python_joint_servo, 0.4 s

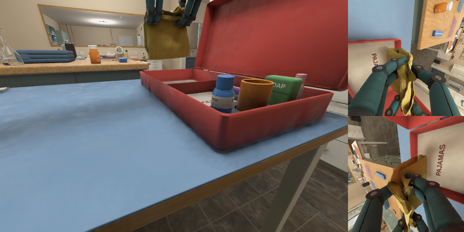R joints 133 44 -91 61 -85 51 27, 771 -29 236, 62 31 -72, -67 -26 -69, 1, tips 0 -14 146, 12 4 147, -12 5 148. L joints 139 40 -96 72 -107 78 86, 722 73 236, 66 23 -72, 66 29 70, 2, tips 0 13 146, 12 -6 148, -12 -6 148. Torso joints 373. Base. Head 0 24. Camera 188 -1 129, 91 0 -41, 0 -100 0
right.servo_j([2.319, 0.772, -1.587, 1.065, -1.487, 0.886, 0.473])
right.gripper.move(0.001)
right.move_thumb(0.000, -0.014, 0.146)
right.move_index(0.012, 0.004, 0.147)
right.move_middle(-0.012, 0.005, 0.148)
left.servo_j([2.427, 0.704, -1.671, 1.260, -1.867, 1.363, 1.507])
left.gripper.move(0.002)
left.move_thumb(0.000, 0.013, 0.146)
left.move_index(0.012, -0.006, 0.148)
left.move_middle(-0.012, -0.006, 0.148)
torso.move(0.373)
base.move(0.000, 0.000, 0.000)
head.move(0.000, 0.419)

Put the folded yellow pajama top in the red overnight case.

right.servo_j([2.321, 0.771, -1.589, 1.067, -1.490, 0.887, 0.479])
right.gripper.move(0.000)
right.move_thumb(0.000, 0.013, 0.132)
right.move_index(0.012, -0.015, 0.136)
right.move_middle(-0.012, -0.017, 0.136)
left.servo_j([2.426, 0.704, -1.671, 1.258, -1.866, 1.363, 1.504])
left.gripper.move(0.000)
left.move_thumb(0.000, -0.012, 0.132)
left.move_index(0.012, 0.016, 0.137)
left.move_middle(-0.012, 0.015, 0.137)
base.move(0.014, -0.010, -0.019)
head.move(-0.001, 0.418)
